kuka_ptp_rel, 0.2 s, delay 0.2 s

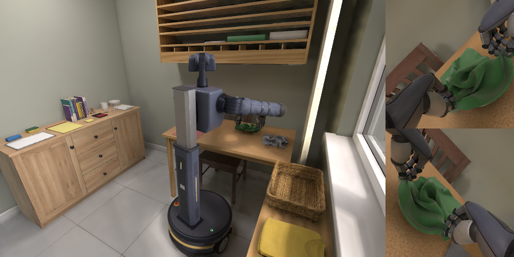R joints 77 34 -99 78 67 -36 24, 654 -125 109, 2 2 -100, 86 52 3, 2, tips 15 41 125, 21 60 124, 4 55 127, -13 51 121, -28 53 109. L joints 66 22 -84 87 31 -72 74, 618 49 112, 3 0 -100, -100 -4 -3, 0, tips 14 -37 125, 21 -52 126, 4 -51 126, -13 -47 122, -28 -49 109. Torso joints 682. Base. Camera -895 -838 788, 66 65 -39, 69 -72 -3

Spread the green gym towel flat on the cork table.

R: PTP_REL {A1 0.54, A2 2.32, A3 1.78, A4 3.28, A5 -3.96, A6 1.85, A7 2.86}
R: GRIP(0.0)
L: PTP_REL {A1 0.83, A2 1.48, A3 0.52, A4 4.21, A5 -4.01, A6 -1.91, A7 2.48}
